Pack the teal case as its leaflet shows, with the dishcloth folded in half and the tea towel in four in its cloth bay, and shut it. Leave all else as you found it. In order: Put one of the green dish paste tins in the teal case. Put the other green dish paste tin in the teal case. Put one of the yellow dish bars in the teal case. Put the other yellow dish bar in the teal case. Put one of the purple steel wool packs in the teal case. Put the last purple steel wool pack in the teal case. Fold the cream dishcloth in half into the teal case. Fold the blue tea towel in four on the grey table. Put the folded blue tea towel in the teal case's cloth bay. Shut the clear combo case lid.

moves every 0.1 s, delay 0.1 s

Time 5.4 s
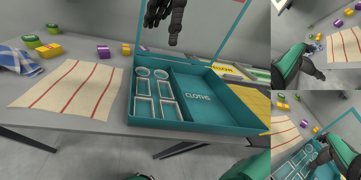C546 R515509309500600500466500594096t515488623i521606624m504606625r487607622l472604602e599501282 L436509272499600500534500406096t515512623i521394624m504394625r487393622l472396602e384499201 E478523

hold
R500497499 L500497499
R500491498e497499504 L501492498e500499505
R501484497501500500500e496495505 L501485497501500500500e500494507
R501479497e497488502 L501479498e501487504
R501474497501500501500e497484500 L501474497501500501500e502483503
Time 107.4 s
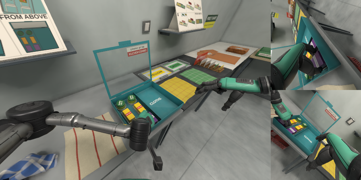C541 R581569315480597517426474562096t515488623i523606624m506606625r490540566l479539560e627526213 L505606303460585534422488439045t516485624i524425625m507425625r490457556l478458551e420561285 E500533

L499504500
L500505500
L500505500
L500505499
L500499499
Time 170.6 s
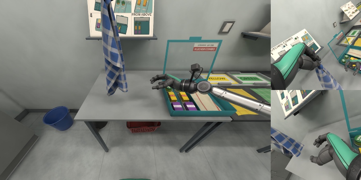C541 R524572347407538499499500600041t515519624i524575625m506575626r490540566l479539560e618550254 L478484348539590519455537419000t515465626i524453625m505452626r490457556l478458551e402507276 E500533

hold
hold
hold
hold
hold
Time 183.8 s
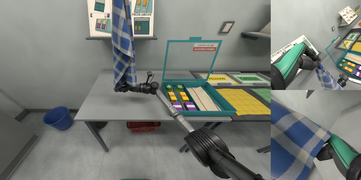C541 R472583347416505446446500584000t515538624i524551626m506553625r490540566l478539560e558585275 L490471344540590519455537419000t515465626i524453625m505452626r490457556l478458551e413497278 E500533

Rt500506500m500494500
Rt500508499i499497499
Rt501509497m499495497
Rt502516494i497494498m499492495r500500497l501500498
Rt503522491i496490496m498489493
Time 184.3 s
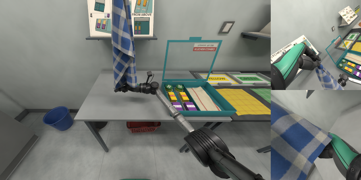C541 R472583347416505446446500584000t514539626i525549625m507551627r490540566l478539560e558585275 L490471344540590519455537419000t515465626i524453625m505452626r490457556l478458551e413497278 E500533

Rr500500497l501500497
Rm499489494r500500497
Rr500500497l500500498
Rr500500497l500500498
Rr500500497l500500498
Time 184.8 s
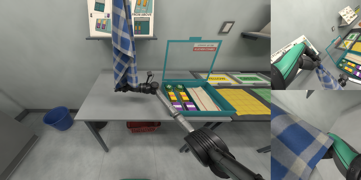C541 R472583347416505446446500584000t514541625i523549625m506550626r490540561l479539556e558585275 L490471344540590519455537419000t515465626i524453625m505452626r490457556l478458551e413497278 E500533

Rl500501498
Rr500501497l500501498
Rl500501498
Rl500501498
Rr499501499
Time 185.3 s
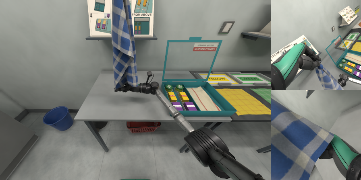C541 R472583347416505446446500584000t514541625i523549625m507550626r490541557l478541552e558585275 L490471344540590519455537419000t515465626i524453625m505452626r490457556l478458551e413497278 E500533

Rl500501499
Rr499502499
hold
hold
hold
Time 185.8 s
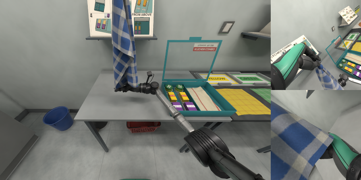C541 R472583347416505446446500584000t514541625i523549625m507550626r490543556l478542551e558585275 L490471344540590519455537419000t515465626i524453625m505452626r490457556l478458551e413497278 E500533

hold
Li497508496
Rt503522491i497490496m498489494
Rm498488494
hold
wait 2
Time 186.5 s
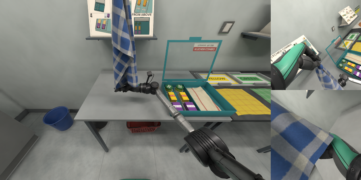C541 R472583347416505446446500584000t513541625i524548625m505549626r490543556l478542551e558585275 L490471344540590519455537419000t515465626i524453625m505452626r490457556l478458551e413497278 E500533

hold
R505497499501501497500 L487501499
R510495497503502494500 L473503499500500501500
R515493496505504492500 L460504499
R517492495505504490500e530499495 L453505498499500501500
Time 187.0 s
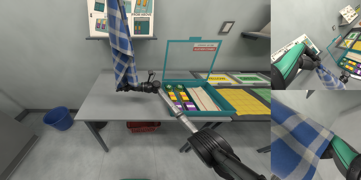C541 R475582347415511448448501585000t513541625i524548625m505549626r490543556l478542551e561585274 L483472344539590519455537419000t515465626i524453625m505452626r490457556l478458551e410499277 E500533

R520490494506505489500 L448506498499500501500
R520490494506505489500 L447506498499500502500e476509486
R519490494506504489500 L447506498e478508486
R519490494506504489500 L447506498499500502500e481508487
R520490494506505489500m500490494 L448508498e483509489
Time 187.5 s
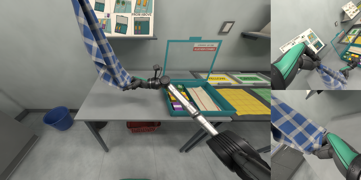C541 R485578345415533458456501590000t513541625i524548625m505548626r490543556l478542551e576583272 L456475343537591518454535418000t515465626i524453625m505452626r490457556l478458551e397504271 E500533

R521489494506505488500 L449511497498500502500e484509488
R523488493506506486500 L454518496498500503500e483512487
R524486492506506484500 L459523494498500504500
R524485491506506483500 L466529493498500504500
R523485491505506483500 L472533492497500504500
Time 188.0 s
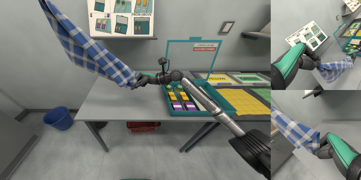C541 R497573342423557472466501594000t513541625i524548625m504548625r490543556l478542551e591577269 L432484341533593516453531417000t515465626i524453625m505452626r490457556l478458551e388511264 E500533

R522485491505506483500 L476535492497500505500
R522485491505505483500 L477536492497499505500
R523485491505505483500 L478537492497499505500
R522485490504506483500 L480538492497499505500
R522484489503506482500 L486540491497500505500
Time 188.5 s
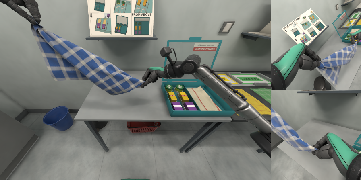C541 R510566337442580486478500597000t514542625i524549625m504548625r490543556l478542551e601566269 L419503336525596512452523416000t515465626i524453625m505452627r490457556l478458551e379520254 E500533

R522484489503506482500 L493543490496500506500
R522484489503505482500 L500547490496499507500
R522484489502505482500 L504550490496499507500
R522484489501506482500 L506551489495499507500
R521484488501506483500 L507550489495500507500
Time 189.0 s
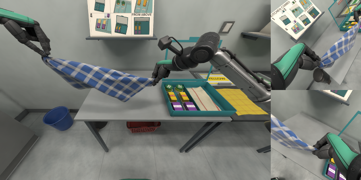C541 R522559332469595496489501599000t514542625i524549625m504548625r490543556l478542551e604556271 L417528331514599506451512414000t515465626i524453625m505452627r490457556l478458551e374528243 E500533

R520485489501506483500 L507547490496499507500
R518487490501505485500 L506543491497499506500
R514490493501504488500 L504533493497500505500
R510493495501503491500 L503523495498500504500
R506496497 L502511498
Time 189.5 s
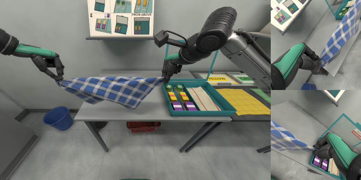C541 R532552327494600500498500600000t514542625i524549625m504547625r490543556l478542551e604548275 L420550326504600499451501413000t515464626i524453625m505451627r490457556l478458551e372531235 E500533

L500504499
hold
hold
hold
hold
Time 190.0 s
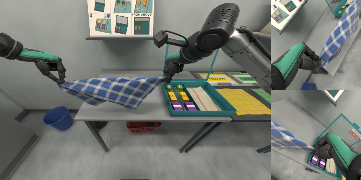C541 R533552327496600500499500600000t514542625i524549625m504547625r490543556l478542551e604547275 L421552326503600499451500413000t515464626i524453625m505451627r490457556l478458551e372531234 E500533

hold
hold
hold
hold
hold
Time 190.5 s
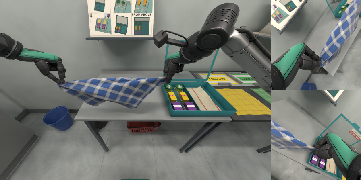C541 R533552327496600500499500600000t514542625i524549625m504547625r490543556l478542551e604547275 L421552326503600499451500413000t515464626i524453625m505451627r490457556l478458551e372531234 E500533

hold
hold
hold
hold
hold
hold
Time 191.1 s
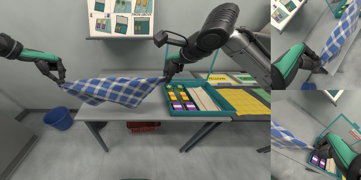C541 R533552327496600500499500600000t514542625i524549625m504547625r490543556l478542551e604547275 L421552326503600499451500413000t515464626i524453625m505451627r490457556l478458551e372531234 E500533

hold
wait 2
R500503491496500502500e505498496 L499501491497500501500
R501507481491500505500e510495491 L500505481495500502500
R502510472487501508500e515495486 L500507471493499504500
R503512467484501510500e515500483 L500510466492499505500
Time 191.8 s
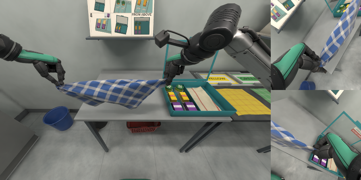C541 R533553323494600494499505600000t514542625i524549625m504548625r490543556l478542551e606546273 L421553322502600495451497413000t515464626i524453625m505451627r490457556l478458551e371531232 E500533

R503519468484501510500e515506480 L500517467492500505500
R502527473486501508500 L500525472493500504500
R501535482489501506500 L500534482494500503500
R500540491493501504500 L499539492496500502500
R500542499496500502500 L499542500498499501500
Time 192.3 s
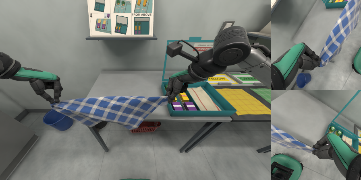C541 R533565308480594472499529596000t514543624i524550625m504548626r490543556l478542551e613549264 L421564307495598483452483414000t515464626i524453625m505451627r490457556l478458551e370531223 E500533

R500541505498500501500 L498540505
R500532517501500500500 L498531517502498500500
R500522529505499498500 L498521530504497498500
R499514538508499496500 L498513539506496497500
R499510541510499495500 L498510542506495497500
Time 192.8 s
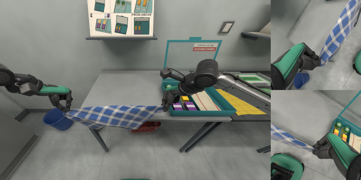C541 R533582314480594471499529596000t514543624i524550626m504548626r490543556l478542551e613555261 L421582313496599483454483413000t515464626i524453625m505451627r490457556l478458551e371533226 E500533

R499508541510499495500 L497508543507494498500
R499509540509499495500 L498508542508493498500e504504525
R499511540509499496500 L498509541508492498500e505502523
R499512540509499496500 L498510541509491498500
R499513541509499496500 L498512541508490498500
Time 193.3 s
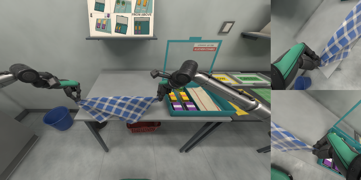C541 R533588335489598485499515599000t514542624i524550625m504548625r490543556l478542551e606558269 L421587334502600494463495407000t515464626i524453625m505451627r490457556l478458551e373536239 E500533

R499513541509500496500 L498513541508490498500
R499515540508500496500 L498513541508490498500
R500516539506500497500 L498515540508490499500
R500518538504500498500 L498517539506490499500
R500521537503500499500 L498520538505491500500
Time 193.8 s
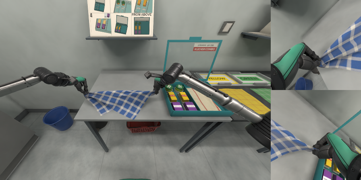C541 R533595356496600497499503600000t514542624i524550625m504548625r490543556l478542551e597561276 L420595355506600507479508403000t515464626i524453625m505451627r490457556l478458551e377540251 E500533

R500522537 L498521538505491500500
R500522538 L499521537504491500500
R500521538 L499519538504490500500e522510528
R500520538 L499518539504490501500e525509529
R501517539 L498515539504490501500
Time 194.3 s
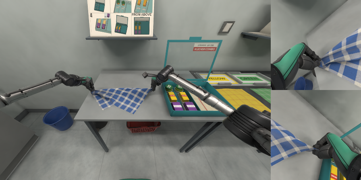C541 R532606376497600498499502600000t514542624i524550625m504548625r490543556l478542551e584563283 L420606374505599514495514401000t514464626i524453625m505451627r490457556l478458551e386546265 E500533

R501515539 L498514538504490501500
R501511533 L499509533504492501500
R500508524 L499506524503494501500m500513492
R501503513 L498502513
hold
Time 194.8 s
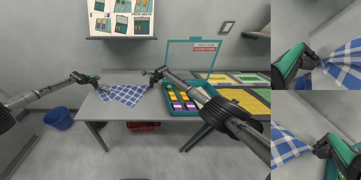C541 R532613393497600498499502600000t514542624i524550625m504548625r490543556l478542551e566559290 L420612391502598520508519402000t514464626i524453625m505451627r490457556l478458551e400551277 E500533

R501500501 L499498501501499500500
L500499500
hold
hold
hold
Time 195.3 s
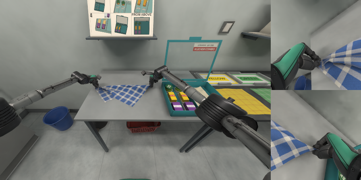C541 R532613394497600499499501600000t514542624i524550625m504548625r490543556l478542551e564559291 L420613393502598521510520403000t515464626i524453625m507450627r490457556l478458551e401551278 E500533

Lt502476491i498504498m499510493r500500501l500500501
Lt501492496i501491502m500496497r500502503l501501503
Lt500510499i502479502m499483498r500501505l501502507
Lt500517499i501477501m498477499r500501505l500502504
Lt500520500i499479498m499480500l500501502
Lt500510500i498489498m499490500r500500502l500500502
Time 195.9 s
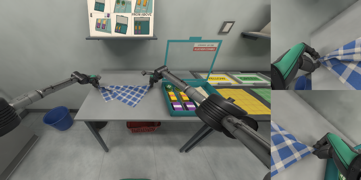C541 R532613394497600499499501600000t514542624i524549625m504548625r490543556l478542551e564559291 L419613393502598521510521403021t515471624i525436627m507435625r490459561l479460556e401551278 E500533

Li499496499m500498500r500500502
Lr500500502
Lr500500502l501500502
hold
Lr500501501
Lr500501501
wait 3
L500487500
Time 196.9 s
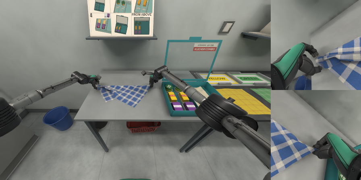C541 R532613394496600499499501600000t514542624i524549625m504548625r490543556l478542551e564559291 L420613393502598521510521403041t515481624i524426625m506425625r490460566l479461560e401551278 E500533

L502474500
L508468497499500500500
L516472491498501500500
L530482484497501500500e493489496
L542493477496502501500
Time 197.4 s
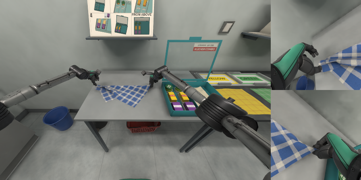C541 R532613394496600499499501600000t514542624i524549625m504548625r490543556l478542551e564559291 L423602391502598520509519402040t515481624i524426625m506425625r490460566l479461560e398547277 E500533

L549499474495502501500
L551500473495502500500
L551500473495502500500
L550501473495502501500e509498507
L550501473495502501500
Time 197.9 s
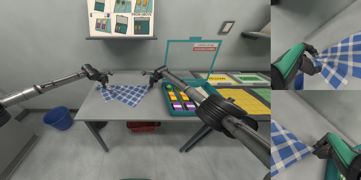C541 R532613394496600499499501600000t514542624i524549625m504548625r490543556l478542551e564559291 L447600378501599513506512401040t515481624i524426625m506425625r490460566l479461560e398546278 E500533

L550500473494502501500
L550500473494502500500
L549500474495502500500
L544502477496502501500e520500512
L538505480497502501500e518500510
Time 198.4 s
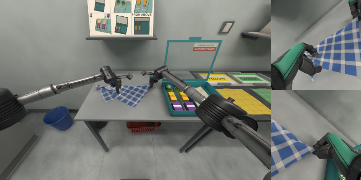C541 R532613394496600499499501600000t514542624i524549625m504548625r490543556l478542551e564559291 L473601364500600504503504400040t515481624i524426625m506425625r490460566l479461560e406547283 E500533

L532507483e516503508
L527509485e514505506
L522509487
L518508489
L511505494
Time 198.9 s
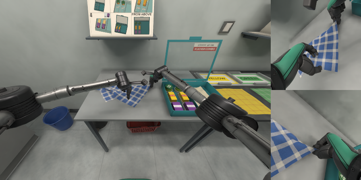C541 R532613394496600499499501600000t514542624i524549625m504548625r490543556l478542551e564559291 L489604355500600501501501400040t515481624i524426625m506425625r490460566l479461560e414548287 E500533

hold
hold
hold
L505506497
L509513495
L510517495500500499500
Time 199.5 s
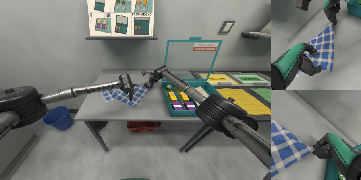C541 R532613394497600499499501600000t514542624i524549625m504548625r490543556l478542551e564559291 L492606353500600501501501400040t515481624i524426625m506425625r490460566l479461560e417550288 E500533

L507517497
L503516498
L501513499
L500508500
L500503500
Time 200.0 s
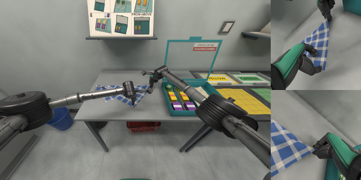C541 R532613394496600499499501600000t514542624i524549625m504548625r490543556l478542551e564559291 L495615352501600501501501400040t515481624i524426625m506425625r490460566l479461560e419554288 E500533

hold
hold
L500500500
L500501500
L500503500
L500503500
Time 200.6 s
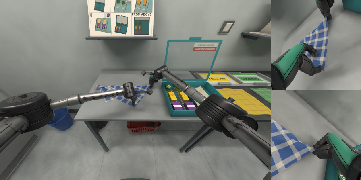C541 R532613394496600499499501600000t514542624i524549625m504548625r490543556l478542551e564559291 L495616352501600501501501400040t515481624i524426625m506425625r490460566l479461560e419555288 E500533

L500503499
L500503499
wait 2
Lt500499500m500501500
Lt500496500i500504500m500505500
hold
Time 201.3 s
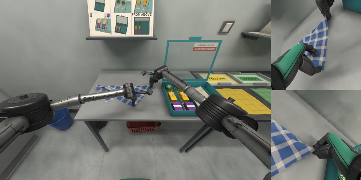C541 R532613394496600499499501600000t514543624i524549625m504548625r490543556l478542551e564559291 L496617352501600501501501400040t515481624i524426625m506426625r490460566l479461560e420555288 E500533

L499504500t500496500i500504500m500505500
Lt500496500i500504500m500505500
L499503500t500496500i500504500m500505500
Lt500495500i500504500m500506500
Lt500495500i500504500m500506500
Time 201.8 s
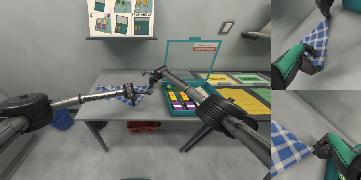C541 R532613394496600499499501600000t514543624i524549625m504548625r490543556l478542551e564559291 L496617352501600501501501400031t515478624i524432625m506433626r490460566l479461560e419555288 E500533

Lt500495500i500504500m500506500
Lt501494500i500504501m500506500
Lt501494500i500504501m500506500
Lt501494500i500505500m500506500
Lt500494499i500507499m500506499
